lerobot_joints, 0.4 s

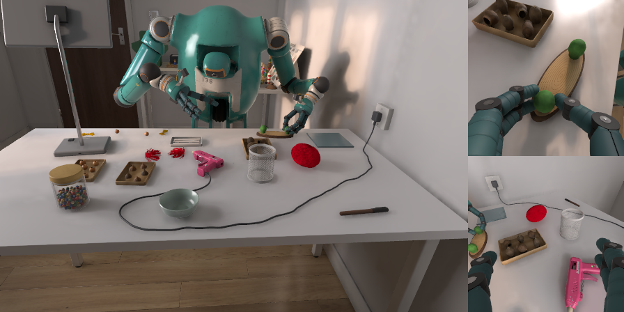R joints 29 34 -15 128 68 -62 66, 417 -30 171, 31 85 -42, 94 -34 0, 126, tips 0 -75 146, 12 74 147, -12 74 147. L joints -19 20 32 134 -103 90 -160, 224 304 34, 33 -58 -74, -89 -45 -5, 19, tips 0 18 145, 12 -17 146, -12 -20 147. Torso joints 442. Base. Camera 1375 54 452, -90 2 -43, 0 100 3
{"right_j1.pos": 28.9, "right_j2.pos": 34.3, "right_j3.pos": -14.5, "right_j4.pos": 128.2, "right_j5.pos": 68.2, "right_j6.pos": -61.9, "right_j7.pos": 65.7, "right_grip.pos": 100, "right_thumb_x.pos": 0.0, "right_thumb_y.pos": -74.9, "right_thumb_z.pos": 145.6, "right_index_x.pos": 11.5, "right_index_y.pos": 73.7, "right_index_z.pos": 146.7, "right_middle_x.pos": -11.5, "right_middle_y.pos": 73.7, "right_middle_z.pos": 146.7, "left_j1.pos": -19.2, "left_j2.pos": 19.9, "left_j3.pos": 31.8, "left_j4.pos": 133.9, "left_j5.pos": -103.1, "left_j6.pos": 90.1, "left_j7.pos": -160.0, "left_grip.pos": 15, "left_thumb_x.pos": 0.0, "left_thumb_y.pos": 18.2, "left_thumb_z.pos": 145.1, "left_index_x.pos": 11.5, "left_index_y.pos": -16.9, "left_index_z.pos": 146.2, "left_middle_x.pos": -11.5, "left_middle_y.pos": -19.9, "left_middle_z.pos": 146.8, "t1.pos": 441.7, "forward.pos": 0.0, "left.pos": 0.0, "turn_left.pos": 0.0}

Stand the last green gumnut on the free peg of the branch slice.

{"right_j1.pos": 28.9, "right_j2.pos": 34.2, "right_j3.pos": -14.6, "right_j4.pos": 128.2, "right_j5.pos": 68.2, "right_j6.pos": -61.9, "right_j7.pos": 65.6, "right_grip.pos": 100, "right_thumb_x.pos": 0.0, "right_thumb_y.pos": -74.9, "right_thumb_z.pos": 145.6, "right_index_x.pos": 11.5, "right_index_y.pos": 73.6, "right_index_z.pos": 146.8, "right_middle_x.pos": -11.5, "right_middle_y.pos": 73.6, "right_middle_z.pos": 146.8, "left_j1.pos": -19.2, "left_j2.pos": 19.9, "left_j3.pos": 31.8, "left_j4.pos": 133.9, "left_j5.pos": -103.2, "left_j6.pos": 90.1, "left_j7.pos": -160.0, "left_grip.pos": 16, "left_thumb_x.pos": 0.0, "left_thumb_y.pos": 19.2, "left_thumb_z.pos": 145.1, "left_index_x.pos": 11.5, "left_index_y.pos": -18.0, "left_index_z.pos": 146.3, "left_middle_x.pos": -11.5, "left_middle_y.pos": -20.9, "left_middle_z.pos": 146.8, "t1.pos": 441.7, "forward.pos": 0.0, "left.pos": -0.1, "turn_left.pos": 0.0}
